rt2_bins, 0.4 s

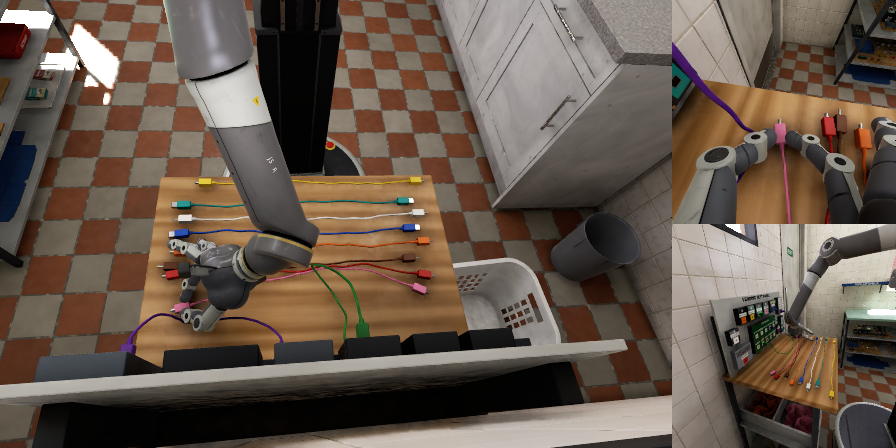R 621 -284 822, 5 -68 -73, -100 -6 -1, 10, tips 0 -22 176, 30 115 165, 0 11 178, -30 125 156. Camera 863 -119 1565, -45 17 -88, 15 98 11

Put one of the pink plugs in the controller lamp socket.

0 109 132 144 128 127 129 255 128 128 128 128 120 133 128 128 128 128 124 130
